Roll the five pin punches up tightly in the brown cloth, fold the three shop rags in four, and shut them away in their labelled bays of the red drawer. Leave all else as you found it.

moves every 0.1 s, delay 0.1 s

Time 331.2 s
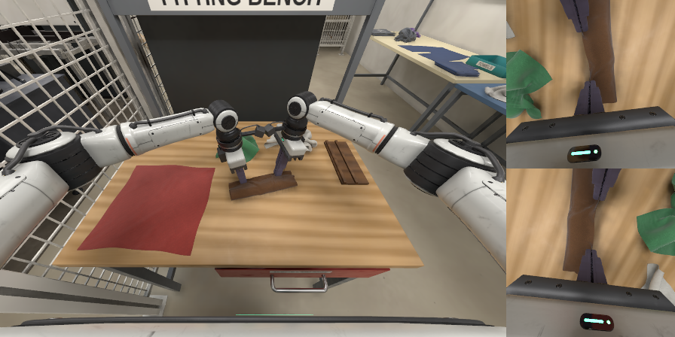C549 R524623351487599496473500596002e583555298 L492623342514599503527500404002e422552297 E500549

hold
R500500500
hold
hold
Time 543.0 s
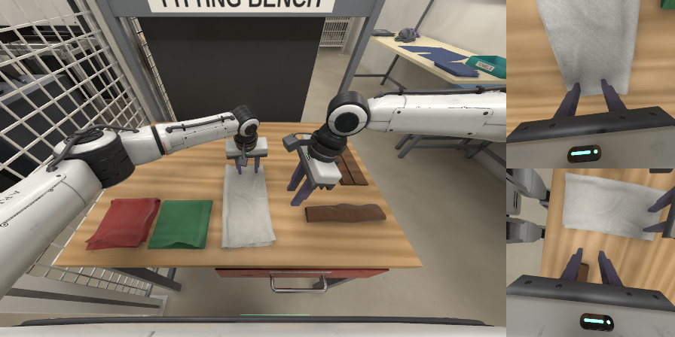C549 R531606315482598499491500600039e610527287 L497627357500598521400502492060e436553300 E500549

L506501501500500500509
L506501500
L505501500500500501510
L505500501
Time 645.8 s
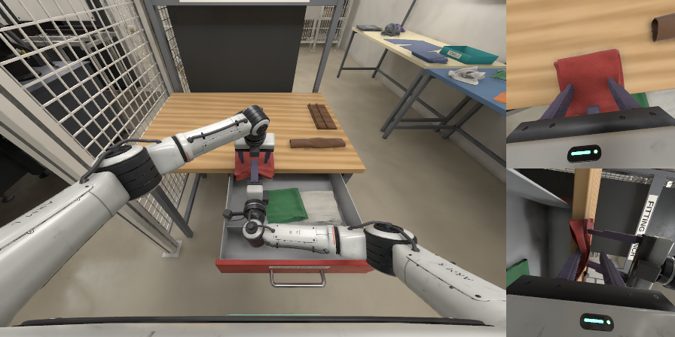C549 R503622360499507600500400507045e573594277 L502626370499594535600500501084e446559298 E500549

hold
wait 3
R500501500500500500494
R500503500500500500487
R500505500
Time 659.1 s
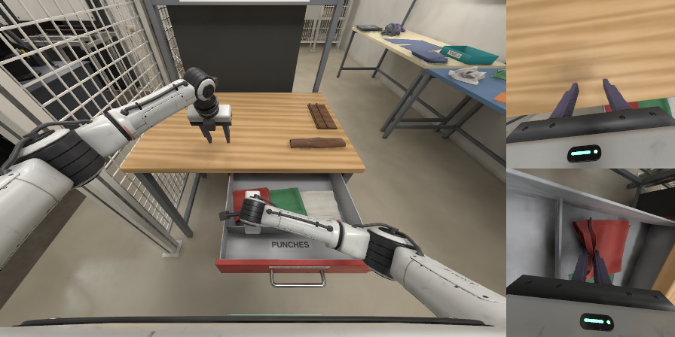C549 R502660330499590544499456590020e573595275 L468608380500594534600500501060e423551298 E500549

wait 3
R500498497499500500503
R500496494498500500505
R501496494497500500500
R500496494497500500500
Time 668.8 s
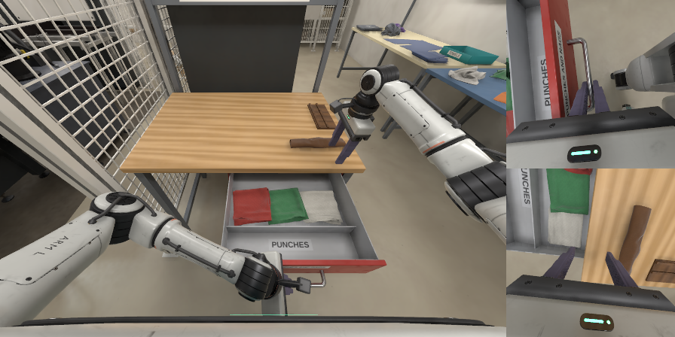C549 R578609364500600509498491600076e601560289 L530659268540591505502505400011e433581287 E500549

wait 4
L500500501
L500500504
L500500506501500500500
L500500510
L500500516502500500500
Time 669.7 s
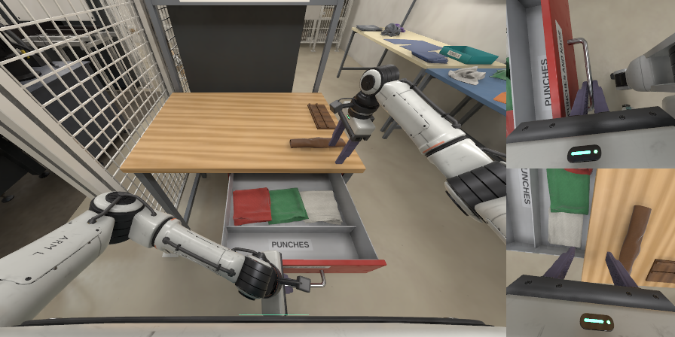C549 R578609364500600509498491600076e601560289 L530659268541591505502505400012e433581287 E500549

L500500521503500500500
L500500523
L500500523503500500500
L500500523504500500500
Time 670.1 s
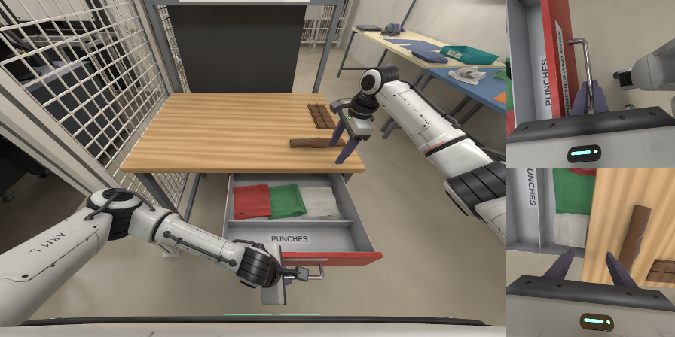C549 R578609364500600509498491600076e601560289 L530659274540591506502506400012e432579288 E500549

L500500523
L500500523503500500500
L500500523504500500500
L500500523e501492505
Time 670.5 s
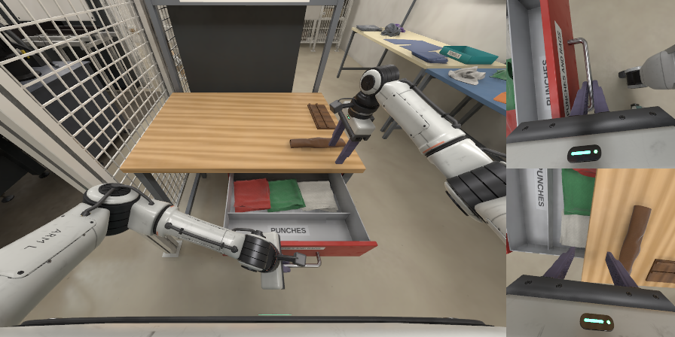C549 R578609364500600509498491600076e601560289 L530659282540591509502509400012e432577289 E500549

L500500523503500500500
L500500523503500500500
L500500522503500500500
L500500523504500500500
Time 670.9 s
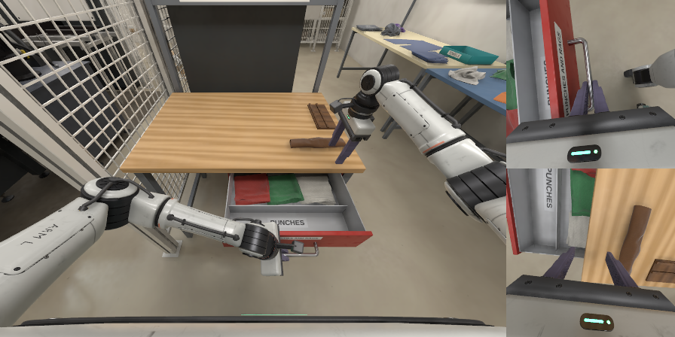C549 R578609364500600509498491600076e601560289 L530659290540591511502511401012e432574291 E500549

L500500523
L501500523503500500500
L501500522503500500500
L501500517
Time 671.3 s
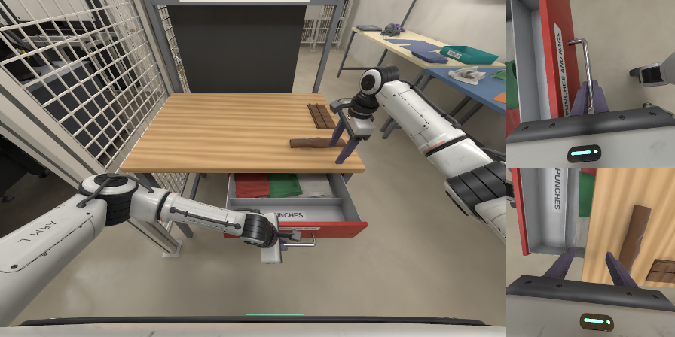C549 R578609364500600509498491600076e601560289 L530659299540591514502514401012e432572292 E500549

L501500512
L501500509502500500500
L501500509
hold
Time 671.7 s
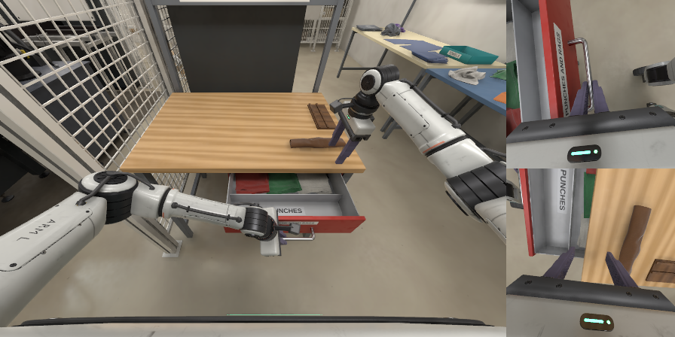C549 R578609364500600509498491600076e601560289 L530659303540590515502515401012e433571293 E500549

hold
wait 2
L501500502 B501500500
L501500500 B503500500
L501500499 B505500500
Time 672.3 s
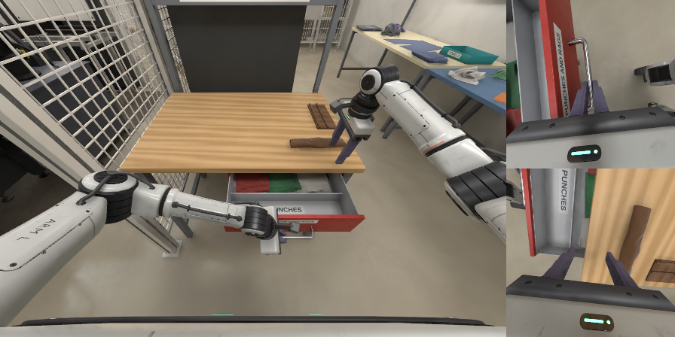C549 R578609364500600509498491600076e601560289 L530659304540590515502516401012e433571293 E500549

L501500497 B506500500
L501500495 B508500500
L501500493 B509500500
L501500492 B511500500
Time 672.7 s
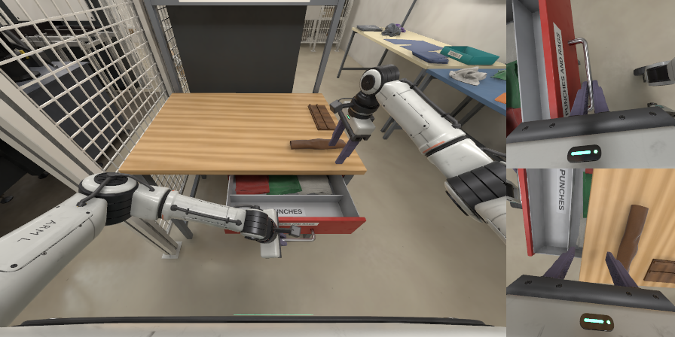C549 R578609364500600509498491600076e601560289 L530659301540590516502516401012e432572292 E500549

L501500490e500501499 B512500500
L501500489e500501499 B513500500
L501500489e500503498 B514500500
L501500488e499504498 B515500500
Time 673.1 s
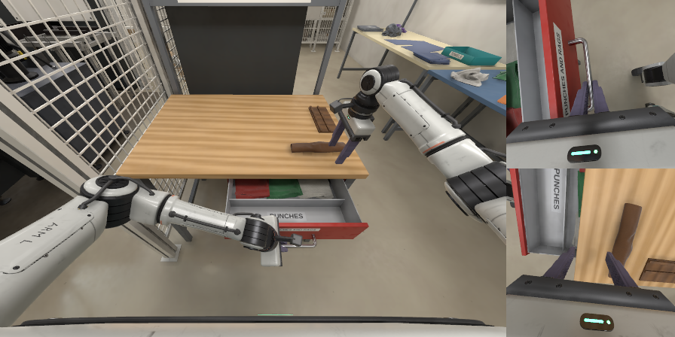C549 R578610364500600509498491600076e601560289 L530659296540590516502517401012e432573291 E500549

L501500487e500504498 B515500500
L501500486e500504498 B515500500
L501500486 B516500500
L501500486 B516500501
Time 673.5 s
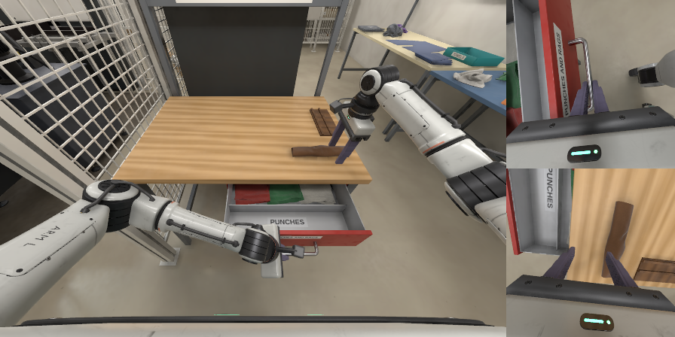C549 R578610364500600509498491600076e601560289 L530659289540590516502517401012e432575290 E500549

L501500486 B516500501
L500500487 B515500500
L500500488 B515500500
L500500488 B514500500
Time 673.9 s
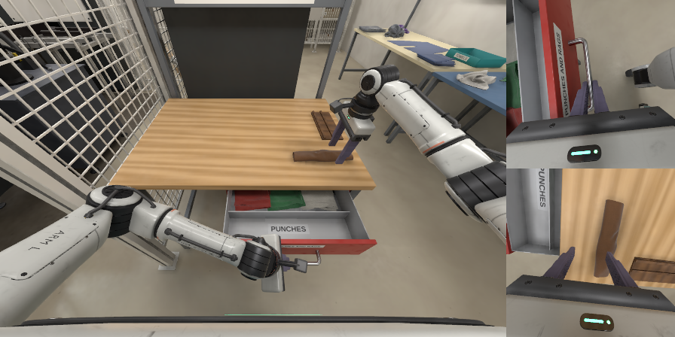C549 R578609364500600509498491600076e601560289 L530659282540590516502517401012e433578288 E500549

L500500490 B513500500
L500500491 B511500500
L500500492 B510500500
L500500493 B509500500
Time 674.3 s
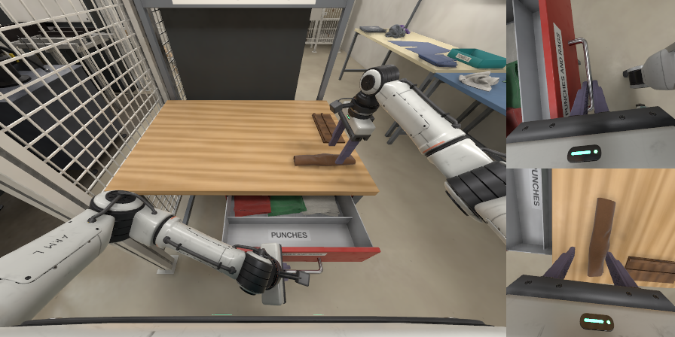C549 R578609364500600509498491600076e601560289 L530659277540590516502517401012e433580287 E500549

L500500495 B508500500
L500500496 B506500500
L500500499 B504500500
L500500500
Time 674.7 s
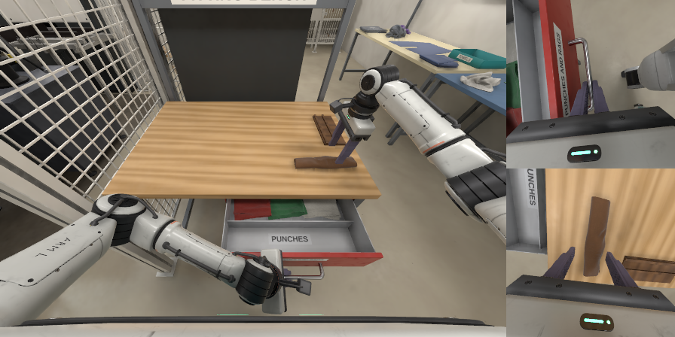C549 R578609364500600509498491600076e601560289 L530659273540590516502517401012e434582286 E500549

hold
hold
R502508504498500500503 L500500500
R504517508495500500506
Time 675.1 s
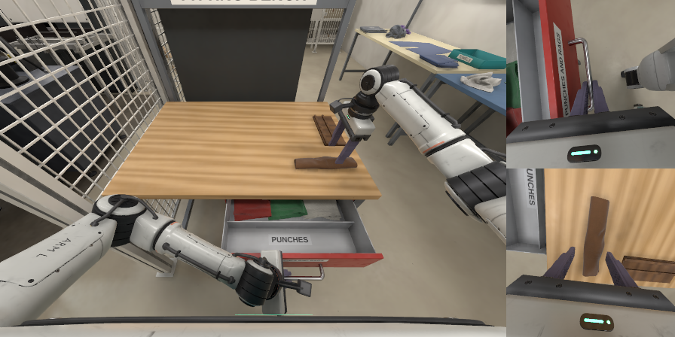C549 R578610365500600508498492600076e601560289 L530659273540590516502517401012e434582286 E500549

R505521510494500500500
R505519510495500500500
R503517505
R501516502
